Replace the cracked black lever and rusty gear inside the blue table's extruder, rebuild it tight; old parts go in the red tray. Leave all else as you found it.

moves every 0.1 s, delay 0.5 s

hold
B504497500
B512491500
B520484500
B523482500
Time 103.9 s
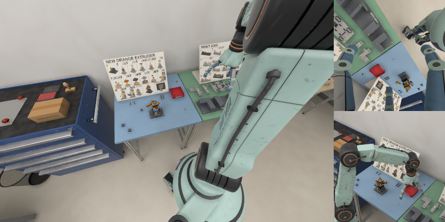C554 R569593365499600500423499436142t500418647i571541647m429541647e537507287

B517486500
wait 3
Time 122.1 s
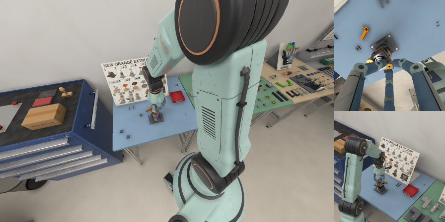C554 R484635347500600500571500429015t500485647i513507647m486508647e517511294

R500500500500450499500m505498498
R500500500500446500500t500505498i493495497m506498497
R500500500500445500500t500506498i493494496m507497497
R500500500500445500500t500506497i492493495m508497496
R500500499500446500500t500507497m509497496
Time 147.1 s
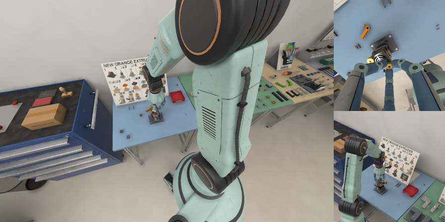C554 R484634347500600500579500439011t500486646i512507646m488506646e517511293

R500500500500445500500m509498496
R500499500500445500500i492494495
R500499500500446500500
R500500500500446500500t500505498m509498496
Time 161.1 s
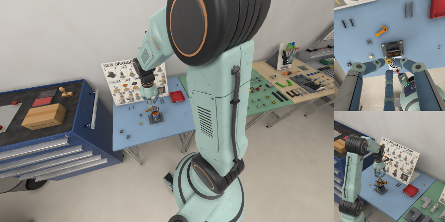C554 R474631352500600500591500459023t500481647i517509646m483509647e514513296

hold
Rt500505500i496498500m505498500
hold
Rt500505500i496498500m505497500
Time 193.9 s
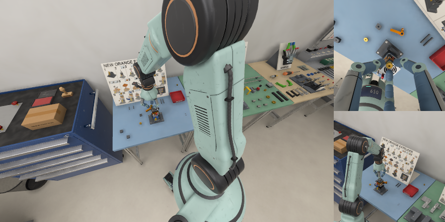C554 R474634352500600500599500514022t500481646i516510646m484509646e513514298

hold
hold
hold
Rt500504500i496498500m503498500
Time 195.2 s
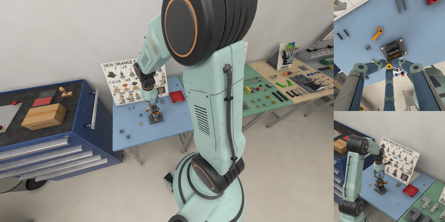C554 R474634352500600500579500439014t500485647i512507647m487507646e513514298

R500500500500451500500m507497497
R500500500500446499500t500506497i493495496
R500500500500446499500i493494496
R500500500500446500500
R500500500500446500500m508498496
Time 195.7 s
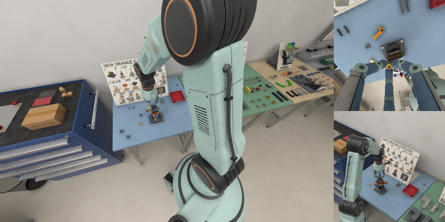C554 R474635352500600500591500459011t500486646i511507646m488506645e513514298

R500500500500446500500
R500500500500445500500
R500500500500446500500
R500500500500445500500
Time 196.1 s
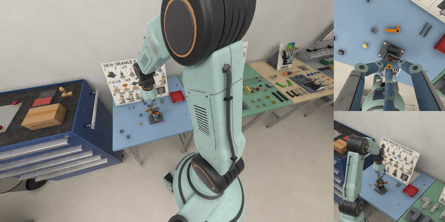C554 R474635352500600500588500548011t500486646i511507646m488506645e512514298

R500500500500445499500
R500500500500446499500
R500500500500446500500
R501500500500446500500
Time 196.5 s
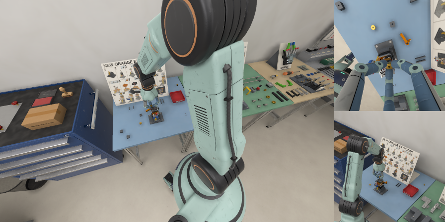C554 R474635352500600500524500597011t500486646i511507646m488506645e513514298

R501500500500445500500
R500500500500446499500
R500500500500446499500
R500500500500446500500
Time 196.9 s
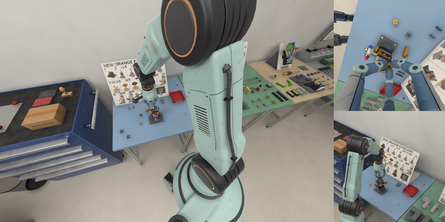C554 R474634352500600500445500583011t500486646i511506646m489507645e513514298

R500500500500446500500m506495497
R500500500501446500500
R500500500501446499500
R500500500500446499500
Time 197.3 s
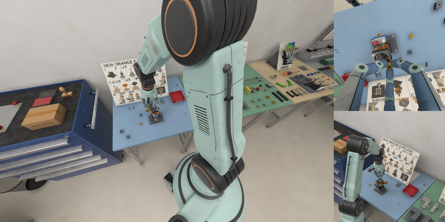C554 R474634352500600500401500517011t500486646i512506646m489507645e513514298

R500500500500446499500
R500500500500446500500i492497496
R500500500500446500500
R500500500500446500500
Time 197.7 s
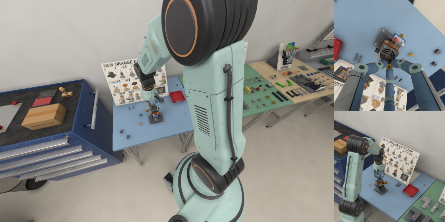C554 R474634352500600500415500448011t500487646i511506646m489507645e513514298

R500500500500446499500
R500500500500458499500
R500500500500480500500
hold
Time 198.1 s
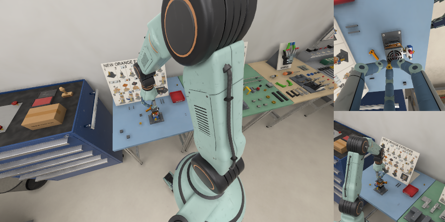C554 R474634352500600500481500402011t500486646i511506646m488507646e513514298

hold
hold
hold
R500499500
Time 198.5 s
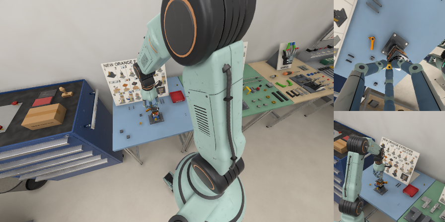C554 R474634352500600500538500408011t500486646i511507646m488507646e512514298

hold
R500499500
R500499500
R500499500
R500498500
R500498500
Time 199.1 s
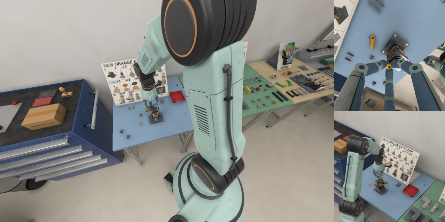C554 R474634352500600500538500408011t500486646i511507646m488507646e513514298

R500498500
R500497500
R500496500
R500496500
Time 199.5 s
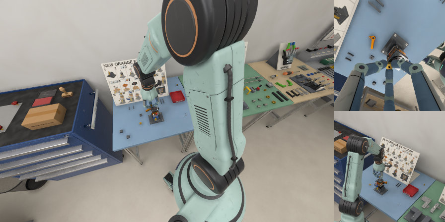C554 R474634352500600500538500408011t500486646i511507646m488507646e513514298

R500497500
hold
hold
hold
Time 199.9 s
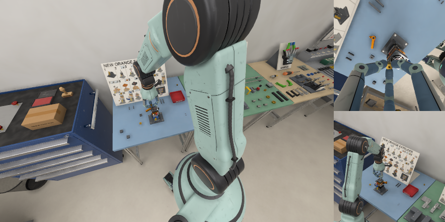C554 R474632352500600500538500408011t500486646i511507646m488507646e513514297

R502497500500502500500
R505493499500507500500
R512495498500517500500
R519498498500527500500
R524500497500534500500
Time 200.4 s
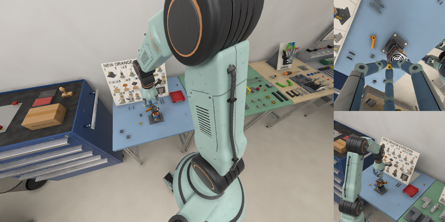C554 R474632352500600500538500408011t500486646i511507646m488507646e513513297

R525500496500537500500
R525501496500538500500
R525503497500539500500
R523506497500539500500
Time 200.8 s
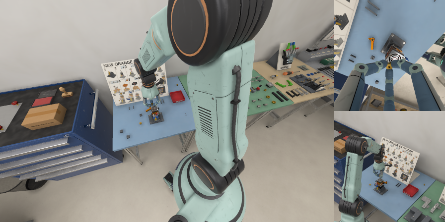C554 R479630351500600500514500401011t500486646i511507646m488507646e516512295

R521511497500540500500
R517516498500539500500
R514520499500539500500
R512522499499539500500
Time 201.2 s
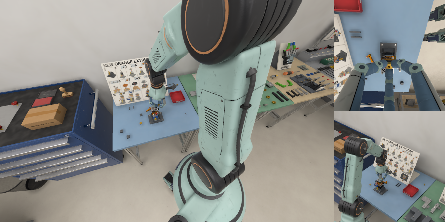C554 R490630350500600500458500409011t500486646i511507646m488507646e521510292

R512524498500539500500
R512525498500539500500
R511524498500539500500
R512524499500539500500
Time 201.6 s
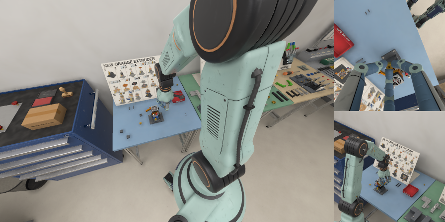C554 R498636349499600500418500443011t500486646i511507646m488507646e521510294

R512523499500538500500
R511523499500537500500
R510524498500533500500
R506525499500522500500
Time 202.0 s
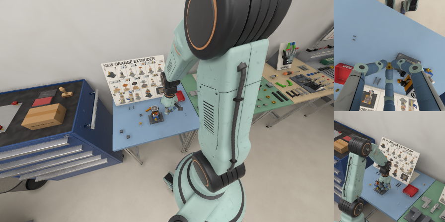C554 R503648348500600500400500507011t500486646i511507646m488507646e520513301

R502523500500510500500
R501514500
hold
hold
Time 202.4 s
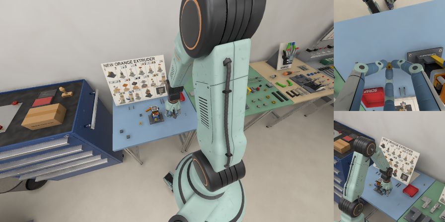C554 R508657348500600499415500553011t500486646i511507646m488507646e519518309

hold
hold
hold
R500501500
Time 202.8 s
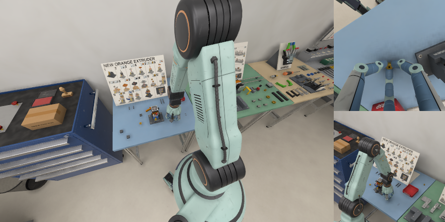C554 R509665347500600499424500565011t500486646i511507646m488507646e517521314

R500502500
R499502500
hold
R500501500i493495496
R500502500
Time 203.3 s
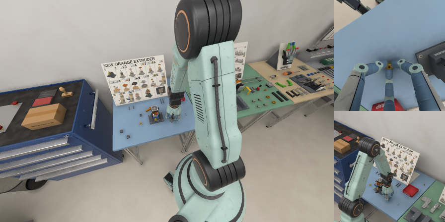C554 R509665347500600500424500565011t500486646i511507646m488507646e517521314

R500502500
R500500500
hold
hold
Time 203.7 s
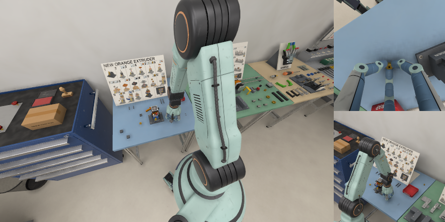C554 R509665347500600500424500565011t500486646i511507646m488507646e517522315

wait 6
Rt500503499i496498498m504498498
Rt500501500i499500500m501500500
Rt500498500i502501500m498501500
R500500500t500497500i503501500m497501500
Rm498501500
hold
Rt500499500i502501500m499501500
Rt500499500
R500497500i502501500m499501500
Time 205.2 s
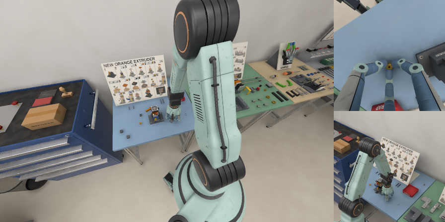C554 R509665347500600500424500565014t500485646i512507646m487507646e517522315

R500493500t500499501i501501501m499501501
R500488500t500499501i501501501m499501501
R500483500
R501485500t500499500m499500500
R501492500
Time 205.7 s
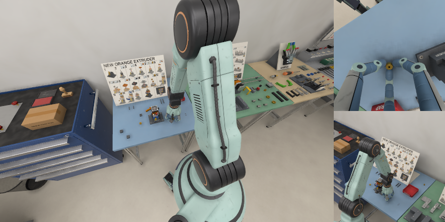C554 R509665347500600499424500565019t500483646i515508646m485509646e517522314

R500498500
hold
hold
R497492500500503500500
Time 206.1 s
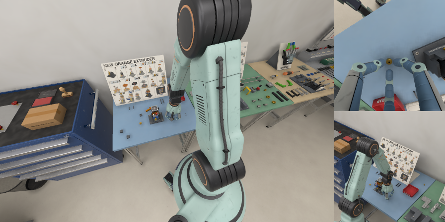C554 R509659348500600500424500565021t500482647i516509647m484509647e519518310

R493482500500507500500
R488472499500510500500
R485465499500513500500
R484460499500515500500
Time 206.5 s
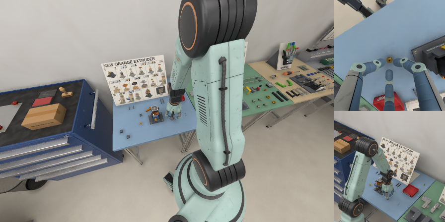C554 R509658347500600500424500565022t500481647i516509647m484509646e519518309

R483460498500515500500
R478464499500516500500
R472471499499517500500
R466482499499516500500
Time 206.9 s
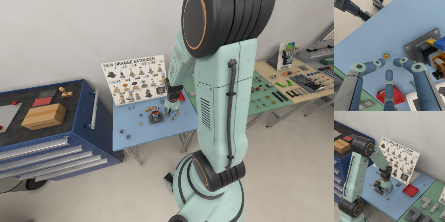C554 R504645347500600500436500577022t500481647i516509647m483509646e521513299

R462492499500515501500
R467499499500512501500
R476500499500508501500
R488500499500504501500
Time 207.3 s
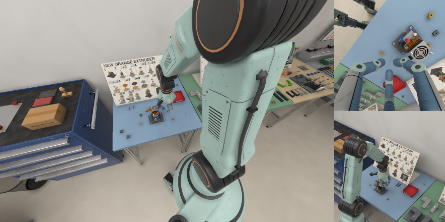C554 R493630347500600500457500590022t500481647i516509647m483509646e522509289

hold
hold
hold
Ri501500500
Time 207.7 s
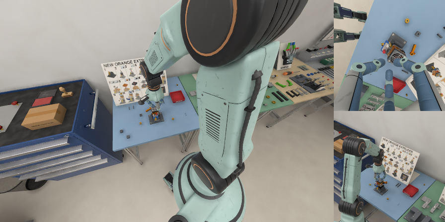C554 R481629346500600500471500596022t500481647i516509647m483509646e519510291

Rt500491503i508505503m492505503
Rt500471506i526515506m475515506
Rt500454504i543525503m457525503
Rt500448497i546527497m454527497
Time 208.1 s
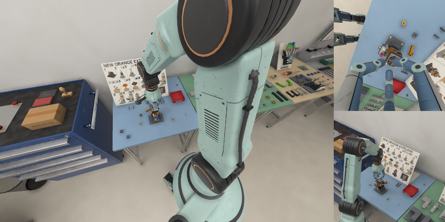C554 R480629346500600500472500596022t500481647i516509647m483509646e518510291

Rt500463494i534520494m466520494
hold
Ri507504497
Rt500498499
hold
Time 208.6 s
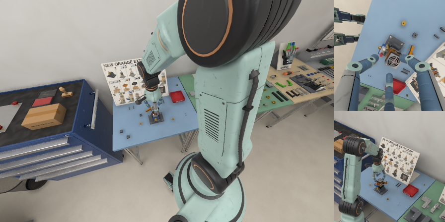C554 R480629346500600500472500596090t500447653i546526653m455526653e518510291

hold
Rt500503500i495497500m505497500
Rt500509501i489494502m510494502
Ri476486505m523486505
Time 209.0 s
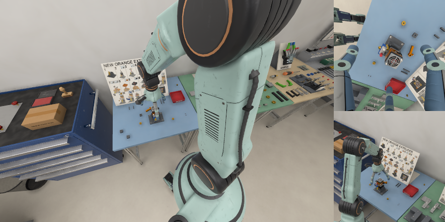C554 R480629346500600500472500596142t500419647i571541647m429541647e518510291

Rt500509501i476486504m524486504
Rt500509500i478487501m521488501
Rt500509500i485492499m515492499
Rt500509499i489494497m511494497
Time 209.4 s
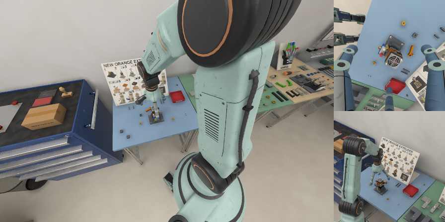C554 R480629346500600500472500596138t500422647i566538647m434538647e518510291

Rt500506499i492495496m509495496
Rt500504499i495497497
hold
hold
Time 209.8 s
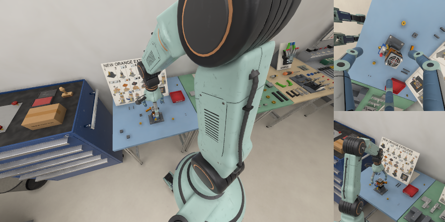C554 R480629346500600500472500596091t500434648i540523650m459524650e518510291

hold
R500508501
R500515501
R500519501
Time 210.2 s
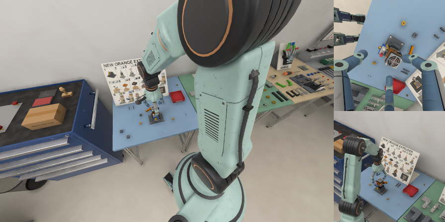C554 R480629346500600500472500596074t500440646i533519647m468519646e518510291

R500520500500499500500
R500519500
R500517500
R500510500
hold
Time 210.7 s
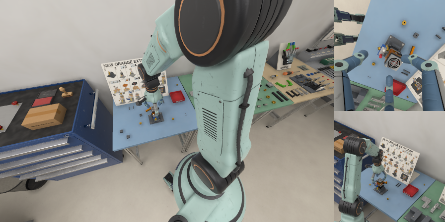C554 R480635346500600500472500596074t500440646i533519647m468519646e516512294

hold
hold
Ri495497501m504498501
hold
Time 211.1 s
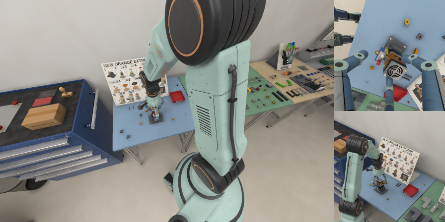C554 R480642346500600500471500596074t500440646i533519647m468519646e513514298

Rm504497501
Ri494497499m505497500
Ri495497499m506497500
Rm505497499
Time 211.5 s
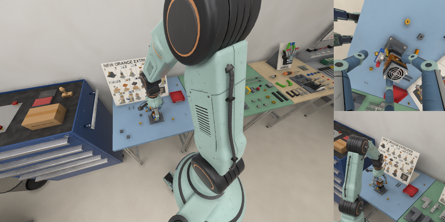C554 R480642346500600500472500596074t500440646i533519647m468519646e513514298

Ri494496499m506497499
Rm507496498
Ri493497499m508497498
Ri491498498m509497498
